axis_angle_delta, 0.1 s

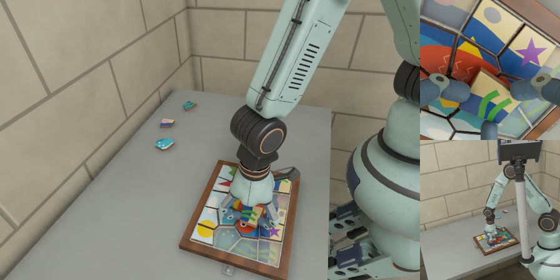R 300 260 45, 1 0 -100, -2 100 0, 44, tips 0 -30 133, 27 14 133, -26 14 133. Base. Camera 239 625 580, 29 -71 -64, -94 -34 -5

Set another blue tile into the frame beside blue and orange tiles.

position: -4.0 4.6 -0.3; rotation: 0.04 0.17 0.98 4.1; gripper: 2.9; thumb: 0.0 0.2 -0.1; index: -0.9 -0.2 -0.4; middle: 1.0 -0.3 -0.4
base: 0.0 0.0 0.0
